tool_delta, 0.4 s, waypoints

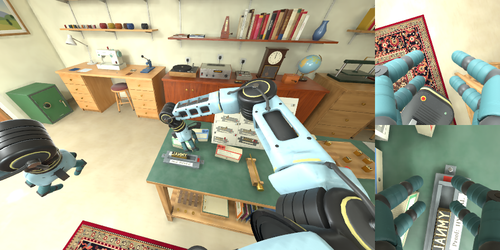R 31 480 411, 47 89 -1, -2 0 -100, 32, tips 19 -24 131, 19 24 131, -19 24 131, -19 -24 131. L -373 359 192, -42 88 22, 47 0 88, 32, tips 19 24 131, 19 -24 131, -19 -24 131, -19 24 131. Base. Head -29 40. Camera 580, 0 64 77, 100 0 0

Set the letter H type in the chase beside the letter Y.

R618452489535500433501t500500500i500500499m500500500r500500500 L500500499500500500499i500500500m500500500r500500500 B500500500
